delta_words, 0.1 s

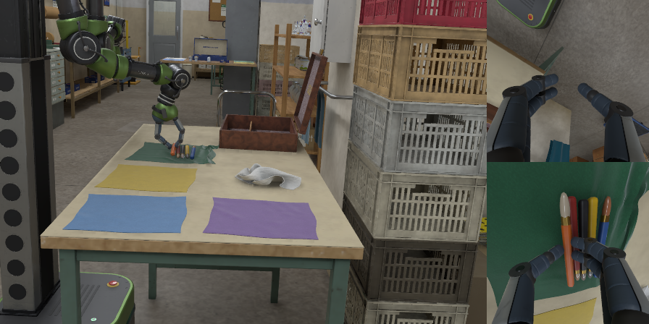R -229 406 1816, 26 97 0, 96 -26 9, 10, tips 0 -14 144, 12 13 145, -12 12 145. L -561 240 2397, 12 99 -3, -50 9 86, 30, tips 0 24 146, 12 -23 147, -12 -23 147. Base. Camera 1286, 1 25 97, 100 -5 0

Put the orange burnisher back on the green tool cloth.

R right 1 up 1 close 10t500507497i500496499m500494498 L right 0 open 1t500500500i500500500m500500500 B500500500
